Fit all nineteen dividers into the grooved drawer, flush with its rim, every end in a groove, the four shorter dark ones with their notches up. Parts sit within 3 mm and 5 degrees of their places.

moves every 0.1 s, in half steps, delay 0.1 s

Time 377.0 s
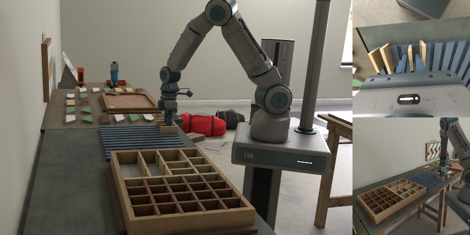C515 R498622643500600500526500403022e540496604

hold
hold
R500500500500500500478
hold
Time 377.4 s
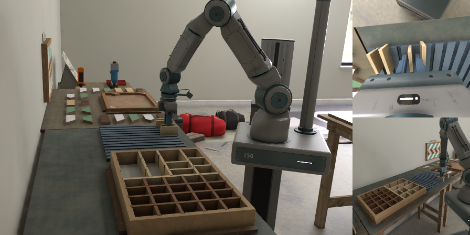C515 R498623643500600500526500403022e540497604

hold
hold
R500496500
R500480500
R500458500
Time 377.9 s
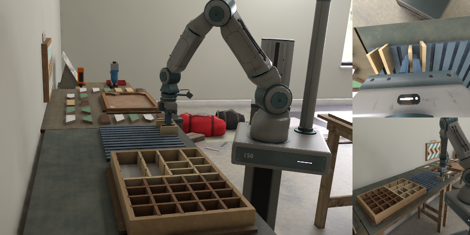C515 R498622643500600500526500403008e540497604

R501432498
R500416488
R498426455
R495450416e550478457
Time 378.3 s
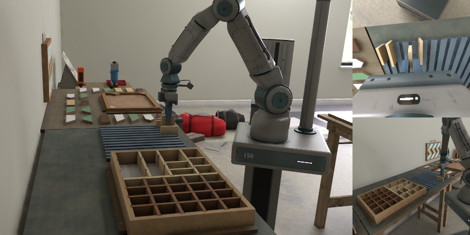C515 R498610642500600500526500403008e548491602

R493474390
R492486380
R492494380
R493498379
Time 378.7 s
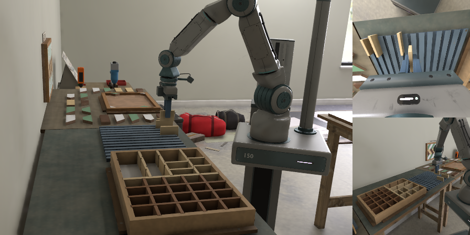C515 R497603622500600500526500403008e558487594

R493500379
R491500378
R491500378
R491500378
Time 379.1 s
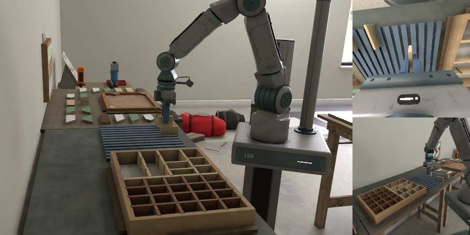C515 R495603598500600501526501403008e562487586

R492500380
R493500379
R493500379
R493500379
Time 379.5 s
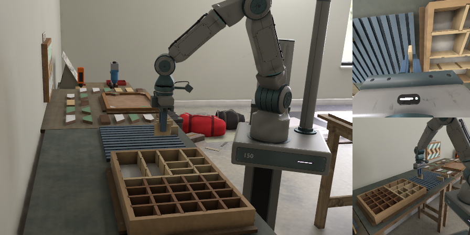C515 R494603573500600501526501403008e563490576

R492500380
R492500380
R493504379
R494508381e496538438
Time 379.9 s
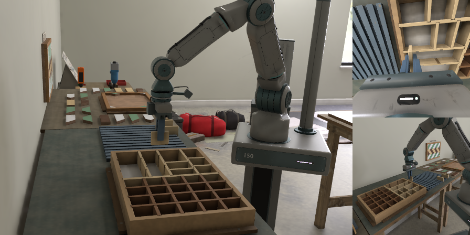C515 R493603549500600501526501403008e563495566

R493514395
R495520416
R496524450
R497524477
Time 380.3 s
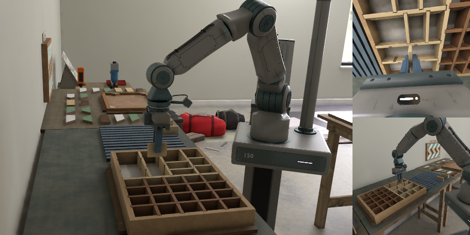C515 R492605528500600501526501403008e562502554

R499516495
hold
hold
hold
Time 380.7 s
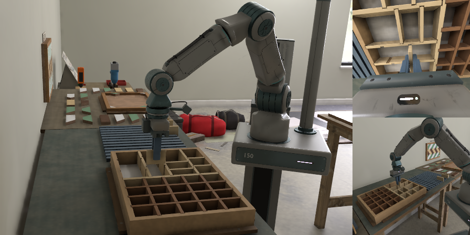C515 R491609525500600500526500403008e561504552

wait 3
R500506500
R499512502499500497500
R499516502
R499516502
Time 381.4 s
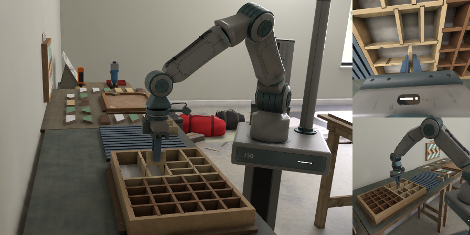C515 R491610525501600500526500403008e560505552

R502520501
R502524501
R500530500
R500532500
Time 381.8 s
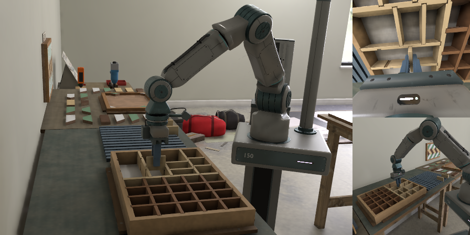C515 R491615525501600500526500403008e559506551

R500530500
R500524500
R500518500
R500512500
